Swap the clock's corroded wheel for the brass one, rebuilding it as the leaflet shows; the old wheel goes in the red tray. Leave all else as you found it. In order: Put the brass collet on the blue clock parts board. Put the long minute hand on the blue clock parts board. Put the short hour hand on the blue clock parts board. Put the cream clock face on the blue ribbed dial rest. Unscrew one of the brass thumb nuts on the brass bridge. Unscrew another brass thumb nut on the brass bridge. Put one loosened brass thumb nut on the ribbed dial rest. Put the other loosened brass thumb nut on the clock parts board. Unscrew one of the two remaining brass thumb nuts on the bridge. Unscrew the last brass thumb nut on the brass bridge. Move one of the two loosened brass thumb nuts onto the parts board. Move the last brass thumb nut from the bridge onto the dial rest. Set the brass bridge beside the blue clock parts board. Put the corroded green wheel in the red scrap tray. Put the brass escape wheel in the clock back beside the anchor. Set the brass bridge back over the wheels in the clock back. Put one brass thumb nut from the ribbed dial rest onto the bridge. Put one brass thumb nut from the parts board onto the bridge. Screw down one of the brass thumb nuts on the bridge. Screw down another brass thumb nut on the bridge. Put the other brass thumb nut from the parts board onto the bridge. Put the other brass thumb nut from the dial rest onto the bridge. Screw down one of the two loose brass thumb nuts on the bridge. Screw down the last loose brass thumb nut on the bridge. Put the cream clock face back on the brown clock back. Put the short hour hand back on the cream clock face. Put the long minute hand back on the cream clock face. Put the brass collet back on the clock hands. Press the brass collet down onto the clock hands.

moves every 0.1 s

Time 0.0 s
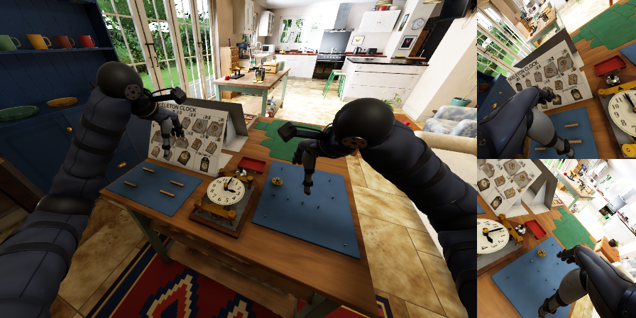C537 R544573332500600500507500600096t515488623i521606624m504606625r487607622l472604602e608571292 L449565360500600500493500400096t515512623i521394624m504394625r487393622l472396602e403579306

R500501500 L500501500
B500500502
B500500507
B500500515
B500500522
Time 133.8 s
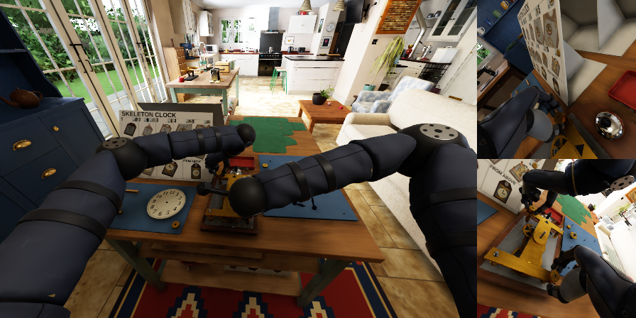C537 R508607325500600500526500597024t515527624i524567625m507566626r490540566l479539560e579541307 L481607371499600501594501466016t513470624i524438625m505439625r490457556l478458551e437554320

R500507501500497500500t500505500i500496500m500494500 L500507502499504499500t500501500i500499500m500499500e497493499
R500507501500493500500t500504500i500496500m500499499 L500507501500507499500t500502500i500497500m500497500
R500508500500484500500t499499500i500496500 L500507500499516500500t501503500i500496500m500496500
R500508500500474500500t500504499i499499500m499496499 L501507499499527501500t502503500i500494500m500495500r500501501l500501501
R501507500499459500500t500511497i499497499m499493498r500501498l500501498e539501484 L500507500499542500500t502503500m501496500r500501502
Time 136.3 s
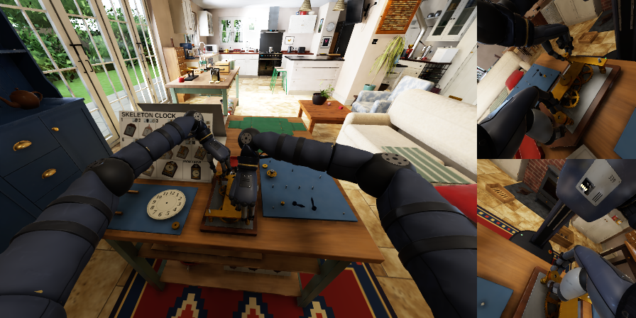C537 R508608325500600499484499401017t516531624i523563625m507563625r490543556l478542551e574558310 L480607371501600500413501550029t514475624i524431626m506431625r490459566l479461559e425566317

R498506500
hold
Rt498512496i499494498m500493497 Lt501495500i500506500m500505500
Rt499503499i500498499m500498499 L500508500
R498506500500501500500t500499500i500501500m500501500 L499508500500498501500i500506500m500505500
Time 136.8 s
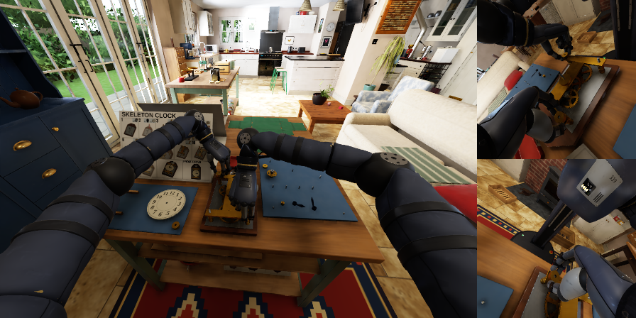C537 R508608325500600500484500401018t516530624i524564625m507563626r490543556l478542551e574558310 L481607371500600500413500550020t515471624i524435626m506436625r490459566l479461559e426566318

R499506500500504500500t500498500i500502500m500502500 L499508500500496500500t500496500i500501500m500505500
R499507500500508500500t500497500i500503500m500503500 L499508500500493500500t500498499i499503499m500501499
R500507500500517500500t500496500i500504500m500504500 L499508500500483500500t501492498i499507498m500503498r500500498l500499498
R500507499500527500500t500497500m500504500e524500493 L499508500500472500500t502486495i499509497m500506497r500500497l501500497
R500507499500539500500t499498500i500501500r500499504l500500503 L499507500501460500500t502485495i499510497m500507497r500500497l501500497
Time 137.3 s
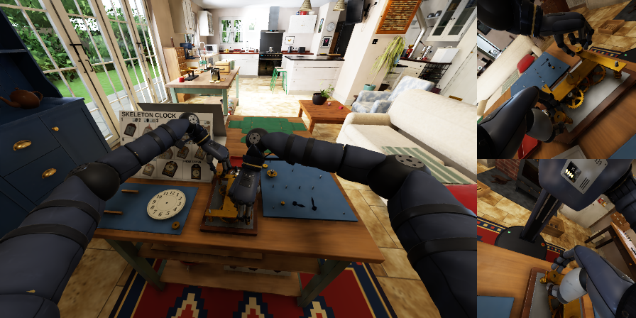C537 R508607325500600500460500408027t516526624i524568625m507568626r490543556l478542551e580558309 L480607371499600500404499527016t514469624i524436625m506437624r490459564l479461558e418568315

R500507499500547500500l501498505e542495484 L499507499501451500500t503485495i498510497r500500497l501500497
R501507500500548500500r500498507l501497504e541492482 L500507499501450499500r500500497e461496482
R501506500500545500500l500498504e536490482 L501506499500454499500r500500497l500500498e472489486
R500507500500543501500r500499504l500499503e531486482 L500506499500456499500r500500497l500500498
R500508499500541501500i500501500e525479483 L500507499501457499500
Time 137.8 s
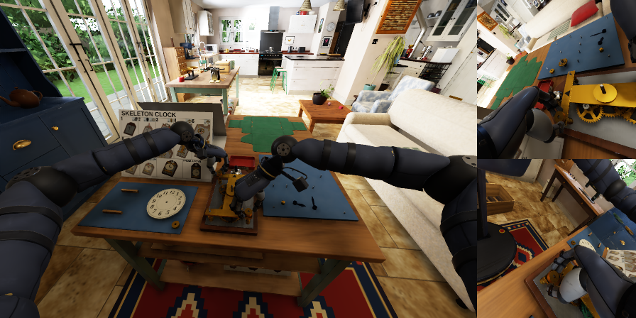C537 R508607325501600499405501468029t515525624i524568625m507569626r490540564l478539558e599553300 L480606371499600500416499445016t514468623i524437625m507438624r490459559l479461554e400564307

R500506499501540500500r500500502l501500502e518471484 L501507500501458500500r500499498l500499498e498496497
R501506499501539500500e511466486 L502506500500460500500
R500507500500536501500e503465489 L501507500500463499500
R500507500500533501500e497467492 L501507500501466500500r499499498l500499499
R500507499500531500500e497481496 L501506501500468500500
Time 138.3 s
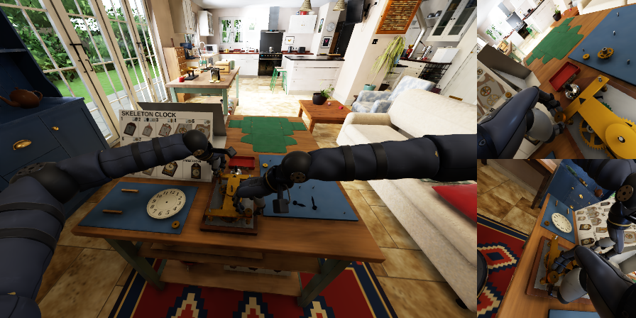C537 R508606325500600500408500540029t515525624i524569625m507569626r490540566l479539560e603536294 L481606371500600501477501403016t514469623i524437625m507438624r490458557l478459551e402562308

R500508498500532499500e499503502 L502507501500468500500
R500508500500536500500e499524508 L502507501500463500500
R500507502500541500500e493521512 L502506501500458501500t505484495r500499500l500499500
R501507502500546500500e478509516 L501507501499454501500
R500507501501551500500e464498520 L501507501500448500500
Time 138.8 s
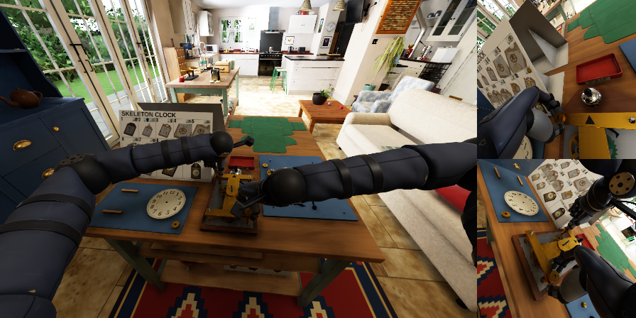C537 R508607325500600499451501587029t515525624i524569625m507569626r490540566l479539560e599541298 L480607371500600500541500409016t514469624i524438625m506439624r490457556l478458551e416562315

R499507501501554500500e454495522 L501507501500445500500e551491514
R499507501500551499500e451496521 L502507501499448501500e551478509
R499508500500542499500e457499516 L501507501499457501500e541476506
R500508500500523499500 L500506501500475501500e523487502
R500508500500508499500 Le510495501
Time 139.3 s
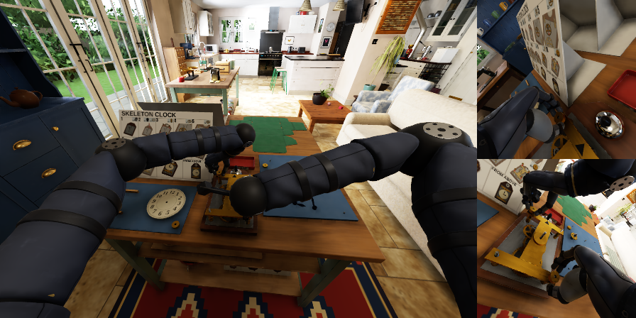C537 R508606325499600500526500597029t515525624i524569625m507569626r490540566l479539560e580540307 L481606371499600501594501465016t514469624i524438625m506439624r490457556l478458551e437555319

hold
Lt506483495
hold
hold
R500508501
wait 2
R500508501500499500500t500501500i500499500m500497500 Lt506485496i499507498m499505499
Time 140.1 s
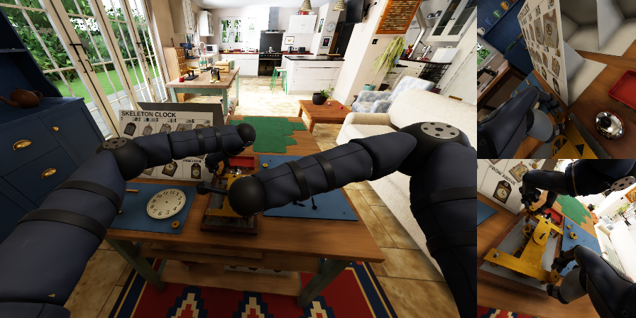C537 R507607325500600500526500597029t515525624i524569625m507569626r490540566l479539560e579540307 L481606371499600501594501465016t514469624i524438625m506438624r490457556l478458551e437554319

R500507500500498500500t500505500i500496500m500494500 L500507502499501499500t503493498i499503499m500502499e501493500
R500507500500497500500i500496500 L500507502499503500500t500501500i500499500m500499500e499492499
R500507500500494500500t500504500i500495500m500494499 L500507501500507500500t500502500i500498500m501498500e494497499
R501508501499485500500t500499500i500495500m500499499 L500507501499516500500t500502500i500497500m500497500e486498498
R500508500499473500500i500495500 L500507500499527500500t501503500i500496500m500497500e476495496
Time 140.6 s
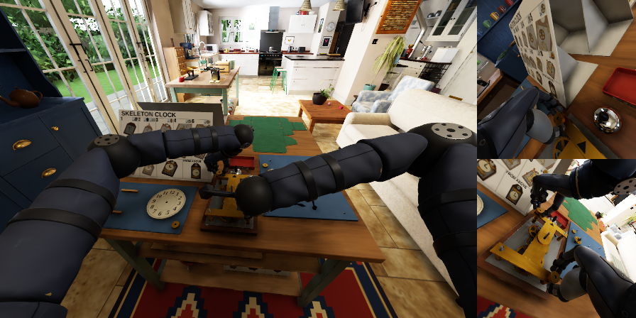C537 R508607325500600499509501600021t516527625i524563625m507563625r490540566l479539560e582540305 L481606371499600500586501449022t513473624i524435625m506436624r490457556l478458551e434552319

R500507500500459500500t500508498i499499499m499497499r500500499l500500499 L500507499499542500500m500497500e464493493
R501507499500448500500t501515496i499496498m499493498r500500497l500500497 L500507499499553500500e452493488
R501507499500449501500t501519494i499494497m499490496 L499507499500552500500i500499500m500498500r500501502l501502502e453496486
R501506500500454501500i499493498r500500497l501500497e529496481 L499507499500546500500i500499500r500502506l500501503e459499486
R501507501500458501500t498516495m500490496r500500497e518493486 L500508499499542500500t501501500r500501505l501502505e465502485
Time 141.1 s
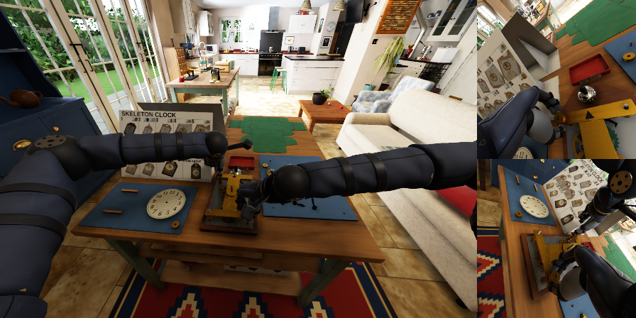C537 R508607325501600500430501572015t518531624i523562625m506562625r490540562l479539556e601541296 L481606371499600500517501401027t514475624i524432625m506432625r490459560l478459554e413550313

R500506501500463501500r500500497l501501498 L500507500499539499500m500499501l500501503e471503487
R500506501500466501500r500500497l500501498 L499507500500536499500r500500502e476503488
R500506501499467501500t497516495r500500497l500500498 L499507500500534499500r500500502l500500502
R500506502499466501500l500500498e501517504 L500508500499534500500r500500502
R500506502499463501500r500501498l500501498e497524508 L500508501499537500500r500500502
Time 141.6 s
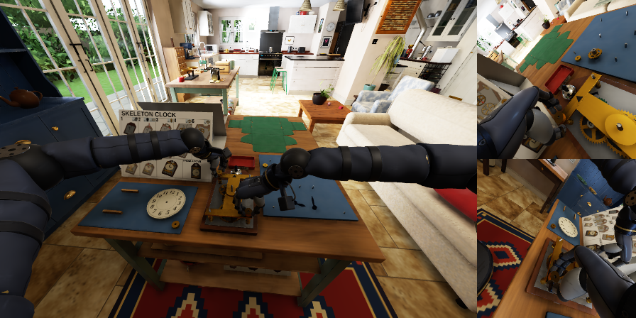C537 R508607325501600500401501516016t518531624i523561625m506562625r490540558l479540553e604543295 L481606371498600500453499412028t515475624i524432625m506431625r490459564l478460557e402551308

R500506502500462501500e491526511 L500508501500539499500r500500502l501500502
R500506502500462500500e486525513 L499507501500539499500t500500501
R499506502500461500500t496516495r500501499l500501499e479519515 L499507501500539499500r500501501e502520504
R499507502499461500500e474514516 L500507501500539500500r500501501e510531506
R499506502499459500500e469511517 L500508501499542500500e521539511
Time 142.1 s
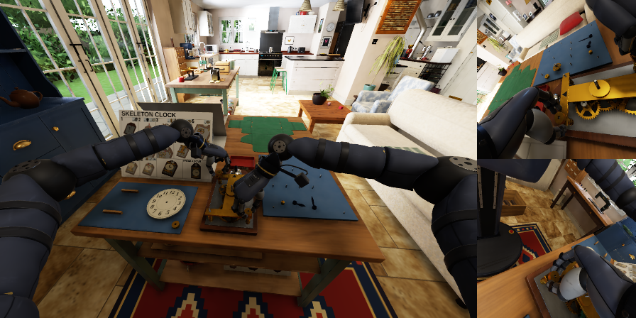C537 R508607325500600500415500448016t518531624i523561625m506562625r490541557l478542551e596554302 L481606371499600501406499465028t515475625i524432625m506431625r490460566l479461559e401560308

R499506502499453500500t495516495r499501499e461509519 L499508501499548500500e533529516
R499506502499448500500e455505518 L499510501500553500500
R499506501500450500500e454501516 L500508501500552500500
R498506501500457500500e461499511 L501506500500544501500
R498506501500475499500 L501506500500526501500
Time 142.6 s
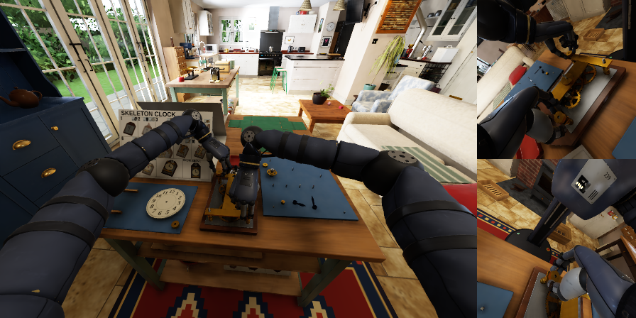C537 R508606325499600500476500403016t517532624i523562625m506563625r490542556l478542551e576556310 L481606371500600500410500543028t515475625i524432625m506431625r490460566l479461559e423566317

R498506501500491499500t495514495r500501499
hold
hold
Rt496510497i499495499m500492497 L499507500t500494500i500505500m500505500
R498506500500501499500t499503499i500498499m500498499 L499507500500498500500
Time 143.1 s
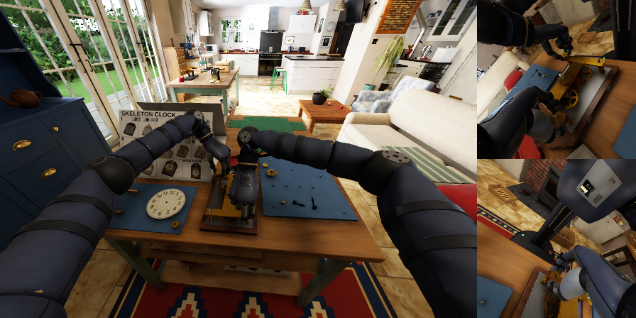C537 R508607325500600500484500401016t516532624i524562625m506564626r490543556l478542551e574557310 L480606371500600500413500550023t515472625i524434625m506434626r490460566l479461559e426565318

R498507500500504499500t500499500i500501500m500501500 L498507500500496500500t500494500i500505500m500506500
R498507500500507500500t500498500i500502500m500502500 L499508500500493500500t500498500i500501500m500501500
R499507500500516500500t500497500i500503500m500503500 L499508500500484500500t501492497i499504498m500503498r500500499l500500499
R499507500500526499500t500496500i500503500m500503500 L499508500500474500500t502485495i499507498m500506497r500500497l500500497
R500507500500538500500e533499490 L499507500501461500500t503482494i499509497m499509496
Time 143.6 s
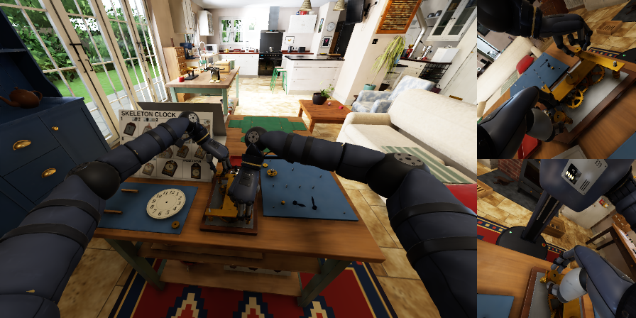C537 R507607325501600500456500410025t517527624i524567625m506568626r490543556l478542551e579557309 L480606371499600500402499521016t514468624i524436625m507437625r490460564l479460557e418567315

R501506499500547500500i499502500e542496485 L500507500501452500500t503484495r500500497l501500497
R502506499500549500500t499499500i500501500m500501500r500499502l500499501e544493481 L501507499501451500500i498511497r500500497
R501507499500546500500t499499500r500498506l501498505e538490481 L501507499501453499500r500500497l501499498
R501507500500543500500t499499500r500499504l500499504e532488482 L501507500500455499500i498510497r500500497l500500498
R500506500500542501500r500499507l500499502e526479483 L501507500500457499500e488489494
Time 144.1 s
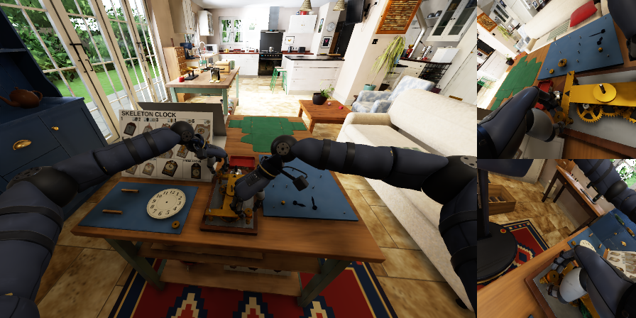C537 R508607325501600500403501474028t516526624i524568625m506569626r490541561l478540555e598553300 L480607371499600500420499440015t514468624i524437625m506439624r490460560l479460554e400564307

R500507499501542501500t499499500l500500502e519469484 L501507500501458499500t503483494m500506498r500499497l500500498e496497499
R501508499501540500500e510464486 L501507500501459499500
R500507499500536500500i500501500r500500502e503464489 L501507501500462500500
R500507500500532501500l500500502e496466492 L501507501500466500500r500499499l500499499
R500507500500530500500e494472495 L501506501500468500500
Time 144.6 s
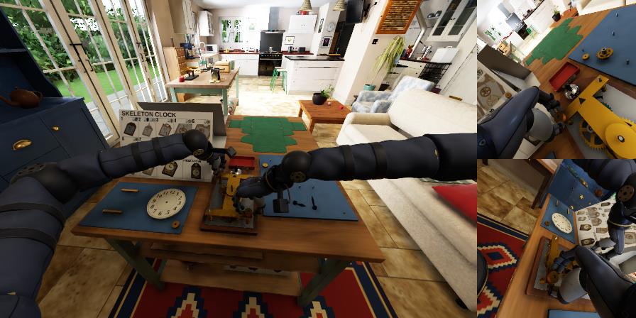C537 R508606325500600500406500535029t515525624i524569625m506569626r490540566l478540557e603535294 L481606371500600500471500404015t514469624i524437625m506439625r490459557l479460552e402562308

R500508499499531500500e497494500 L501507501500468500500
R500508499500535500500l501500501e501519506 L501507501500465501500t504482494r499499499l500499499
R500507501501539500500e498532512 L501507501500460501500
R500507502501543500500e487522516 L500507502499456500500
R499507502500549500500l500499501 L500507502499450500500
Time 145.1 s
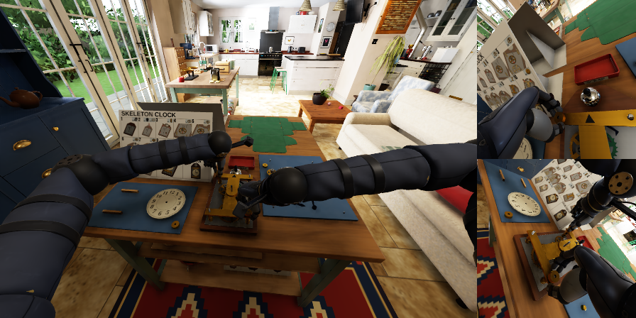C537 R508606325500600500455500589029t515525624i524569625m506569626r490540566l479540559e599542298 L480606371500600500546500411015t513469624i524438625m506439625r490458556l478458551e415562315

R498507501500554499500 L500507501499445501500e551492515
R499508501500552499500 L500507501500447501500
R500507500500545499500e454491516 L500506501500454501500e544475507
R500507500500527499500e470490508 L500506501500471501500e528475503
R500507500500510499500 Le513487501
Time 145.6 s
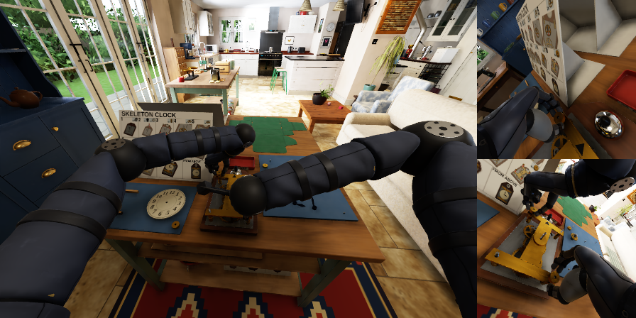C537 R507606325500600500525500597029t515525624i524569625m506569626r490540566l478539560e580539307 L481606371499600501594501465015t512469624i524438625m506439625r490458556l478458551e436555319

R500508500500502499500 L499506501499497500500t507482495i499507498r500499500
hold
hold
R501508500t500503500i500496500m500495499 L499507501499501500500t505486496i499506498m500504498
R501508500499499500500t500504500i500495500m500494499 Lt501495499i499502500m500501500e501494500
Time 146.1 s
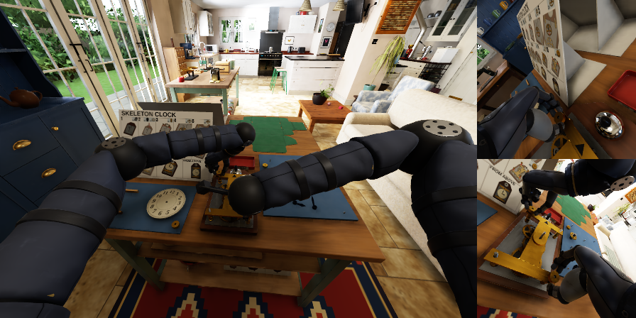C537 R508606325500600500526500597025t515526624i524567625m506566625r490540566l478539560e579539307 L481606371500600501594501465016t513469624i524437625m505439625r490457556l478458551e437554319

R500508500499497500500i500495500m500494500 L500507502499503500500t499501500i500499500m500499500
R500508500500493500500t500503500i500495500m500495500 L500507501500506500500t500502500i500498500m500498500e497490499
R500508500500484500500t500503500i500496500m500501500 L499507500500516500500t500503500i500497500m500497500e489481497
R500507500500473500500t500499500i499500500m500499499 L499507500499527500500t501503500i500495500m500496500e479481495
R500507500500459500500t500507498i499498499m500495498r500500499l501500499 L500507499499542500500i500498500
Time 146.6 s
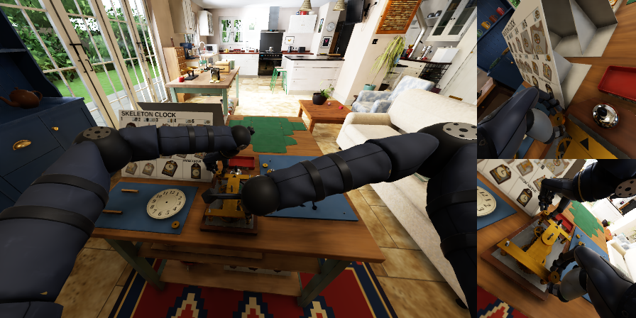C537 R507607325501600499495501600020t516528624i524563626m506564625r490540566l478539560e585539304 L481606371500600501578501438025t513474624i524433625m505434625r490457556l478458551e432547318

R501508500500448500500t500514496i499494498m500492497r500500497l501500497e547504479 L500507499499553500500
R501507500500449501500t500518494i499492497m499491497e542503478 L499507499499552501500t501501500i500499500m500498500r500500503l500501501
R501507500500455501500t500517495r500500497l501500497e529496481 L499507499500546500500r500502506l501502505
R501507501499459501500t500517495i499492498r500500497l501501497e519494486 L500507500500542500500t502501500m501499500r500501503l500502504
R501507501499462501500m500491497r500500497e512498491 L500507500500538500500m501499500r500502505l501502504
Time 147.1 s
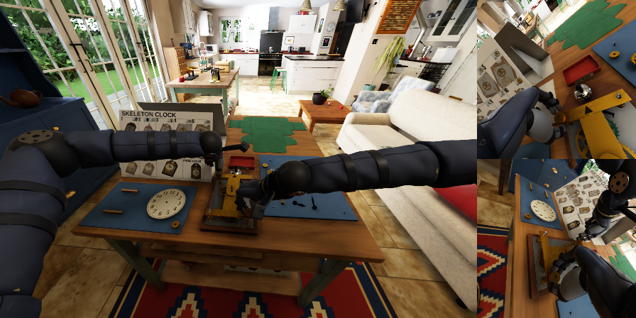C537 R508607325501600499421502562016t516530624i524561625m505562625r490540561l479539555e602539295 L481606371499600500503500400028t514475624i524432625m506432625r490458561l478460555e411546312

R502507502500465501500t499516495r500500497l500500498 L500507501500536499500r500501505l501501504
R501507502500466501500r500501497l500500498 L500508500499534499500l501500504
R501507502500466501500e500517504 L499507501499534500500
R501507502500465501500e497522507 L499507501500536500500
R500507502500463500500r500501498l500501499e491525511 L499507501500537499500
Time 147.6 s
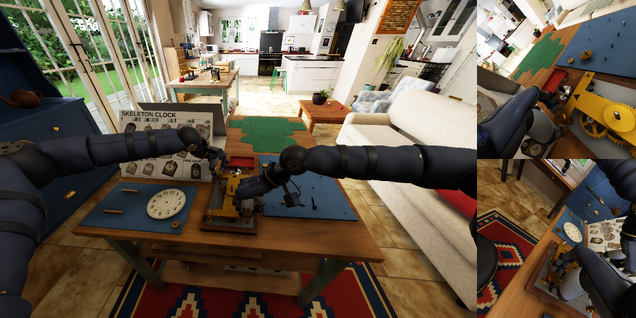C537 R508607325501600500400501503016t517530624i524561625m506562625r490541558l479540553e604545296 L480606371499600501441500419029t515475624i524432625m506431625r490459566l479461559e401549307

R500507502499462500500e487526513 L500508501499538499500
R500507502499462500500e481520515 L500508502499538500500e503521503
R500507502499462501500t498517495r499501499l500501499e477514515 L500508501500538500500e507531507
R499507502500461500500 L500508500500540500500e516537510
R499507502500455500500 L499508501500547500500e529535514
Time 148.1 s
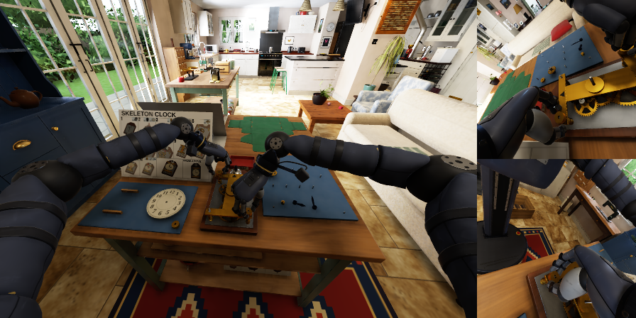C537 R508606325500600500418500443016t516530624i524561625m506562625r490542556l478541551e594554303 L480606371499600500405499470029t515475624i524432625m506431625r490459566l479461559e403561309

R499507502499449500500 L499508501500552500500e541518519
R499507502499449500500 L500508501499552500500
R498507501500454500500 L500507500500547501500
R498507501500471500500t497516495r500501499 L501507499500530500500
L500507500
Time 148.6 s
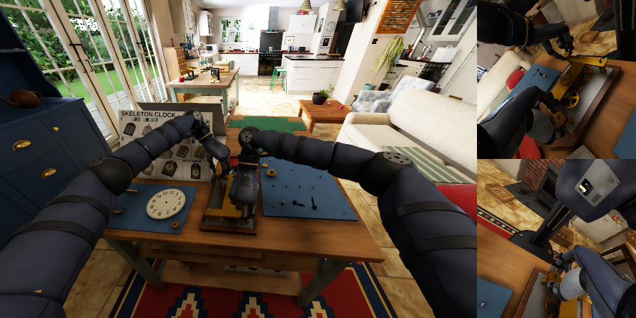C537 R508606325499600499483499401016t516531624i524562626m506563626r490543556l478541551e574557310 L480606371501600500413501550029t515475624i524432625m506431625r490459566l479461559e425566317

R498507500500498499500 L498507501500502501500
hold
hold
Rt498513496i499494498m500492497 L500507500500499501500t500496500i500502500m500503500
R498507501500501500500t499505499i499498499m500497499 Lt500495500i500504500m500505500
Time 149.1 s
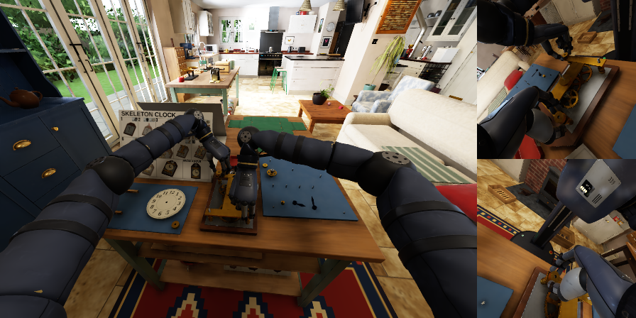C537 R508606325500600499484500401016t516531624i524562625m506563626r490543556l478541551e574557310 L480606371500600500413500550025t515473624i524433625m506433625r490459566l479461559e426565318

R498507501500503500500t500499500i500501500m500501500 L499508500500497501500t500495500i500504500
R498507500500507500500t500498500i500502500m500502500e504496499 L499508500500493500500t500495500i500504500m500505500
R498507500500516500500t500497500i500503500m500502500 L499508500501484500500t500496500i500499500m500504500
R499507500500526499500t500496500i500503500m500504500 L499508500501473500500t501494498i500502499m500502499e467503490
R501507500500538499500t500496500i500505500m500504500r500499502l501498502 L499507500500461500500t502488496i499506498m499505497r500500497l500500498e458501484
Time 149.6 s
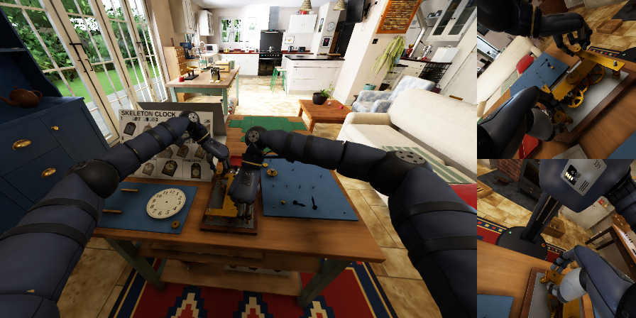C537 R508606325501600500455500411025t516526624i524566626m506567626r490543556l478541551e579556309 L480606371498600500402498521018t515468624i524435625m507436625r490459566l479461559e418567315

R501507499500547500500t499498500r500498506l501498505 L500507500500452500500t502484494i498510497m499508496e455499480
R501507499500548501500m500501499r500499504l501498505 L501507499501451499500r500500497l501500497e461495482
R501507499500545501500i499500500r500499502 L501506499501454499500t502485495i499510497m500508497r500500497e470489485
R501507500501542500500r500498504l500500502 L501506499501457499500m500507498l501499498
R501507499500541500500l500500502e525480483 L501506500501458499500i499509498r500500497l500499498
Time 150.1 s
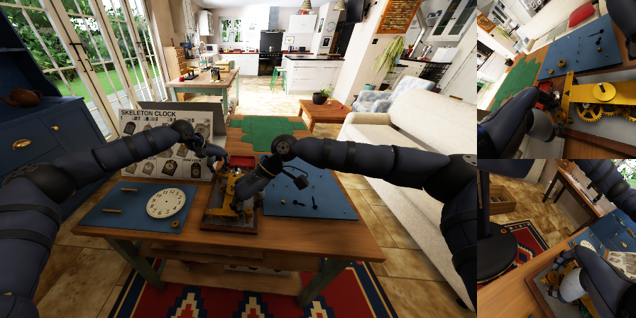C537 R508606325501600500404501473029t515525624i523569626m506569625r490540563l479539557e598552300 L480606371498600500419499441015t514468624i524437625m506438625r490459561l479460555e400562307

R500506499500541500500e519469484 L501506500501458499500t503484495l500500498e496494498
R500507499501541500500r500500502l500500502e511464486 L502506500500458499500m500506497r500499497l500500498
R500507500501537501500r500501501e504464488 L502507500500461499500
R500507500500532501500r500501501e498465491 L502507500501466500500r500499498l500499498
R501507499500530500500e492471495 L502506501500469501500
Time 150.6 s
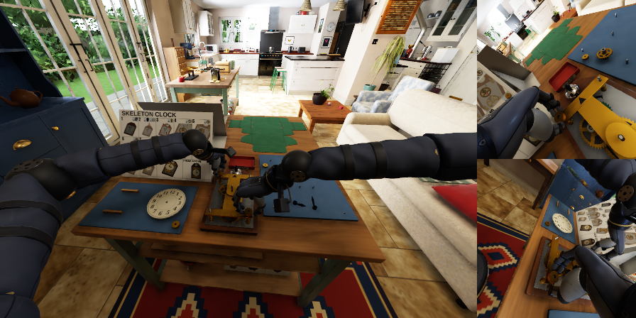C537 R508606325501600500408501539029t515525624i523569626m506569625r490540565l478539559e603535294 L481606371500600501475501403015t514469624i524437625m506439625r490459557l478459552e402560308

R500507499500530500500e494491500 L502506501500469500500
R500508499500534500500e499516506 L501507501500465500500t505483494r500499499l500499499
R500508501500539500500e499532512 L502507501500460501500
R501506502500543500500e489524515 L502506502500456501500
R500507502500548500500e471507519 L501506502500451500500
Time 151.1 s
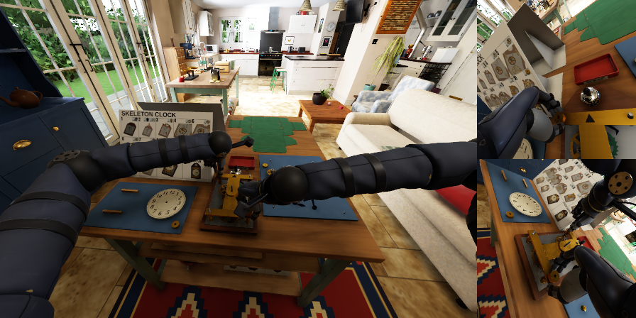C537 R508606325500600499454501589029t515525624i523569626m506569625r490540566l478539559e600541297 L480606371500600501544501410016t513469624i524438625m506439624r490458556l478458551e415559315

R498507501501553499500 L501507501500446500500e550499515
R498507501501552499500 L501507501500446501500
R500507501500547499500e454495517 L501507502500452501500e546480507
R501508500500530499500e469493509 L501506502499470501500e530476503
L500506502500487501500
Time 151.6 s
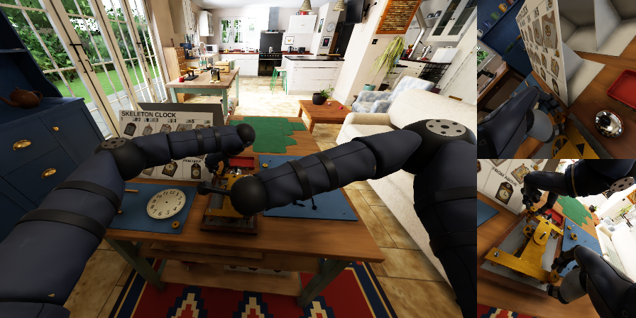C537 R507606325500600500526500597029t515525624i523569626m506569625r490540566l478539559e579539306 L481606371499600501594501465016t513469623i524438625m506438624r490458556l478458551e437554320

L500506501499497500500t507482495r499499499
R500508501
Rt500503500i500496500m500497500 Lt506486496i499506498m500505498
Rt500505500i500494500m500496500 L500507502500500500500t502495498i499502499m500502499r501500500
Ri500494500m500496500 L500507502500501500500t499501500i500499500m500499500e501495500
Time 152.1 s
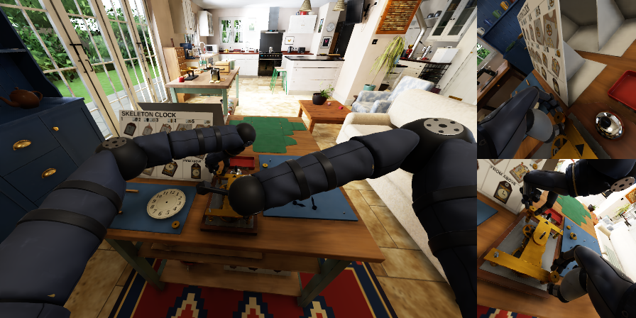C537 R507606325500600500526500597022t515528624i523564626m506566625r490540566l478539559e579538307 L481606371499600501594501465017t512470624i523437625m506438625r490457556l478458551e437554320

R501508500499498500500t500504500i500495500m500496500 L500507502499503500500t500502500i500498500m500498500e499492499
R501508500500494500500t500499500m500496500 L500507501499506500500t501502500i500497500m500497500
R500507500500485500500t500502499i500497499m500499500 L500507500499514500500t501502500i500496500m500497500
R500508500500475500500t500510497i499495498m500498499r500500499l501500499 L500507499499525500500t501502500
R501508500499460501500t501518495i499492497m500495497r500500497l501500497e539501484 L499507499499541500500
